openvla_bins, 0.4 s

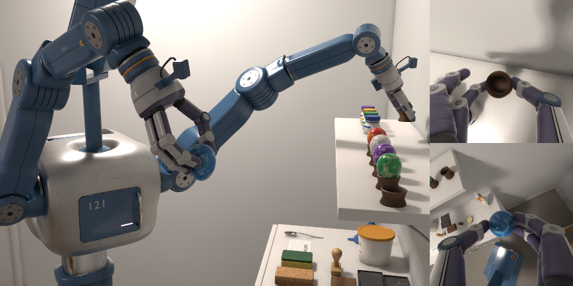R -25 18 742, 56 83 2, -54 38 -75, 37, tips 0 -27 145, 12 27 146, -12 28 146. L 519 -82 1300, 57 77 29, -5 39 -92, 47, tips 0 22 145, 12 -59 146, -12 -26 150. Camera 1582, -1 -97 -22

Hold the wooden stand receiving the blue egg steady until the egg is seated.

128 128 128 128 128 128 44 128 128 128 128 128 128 128 128 128 116 121 77 128 185 141 65 128 128 128 128 128 128 128 128 128
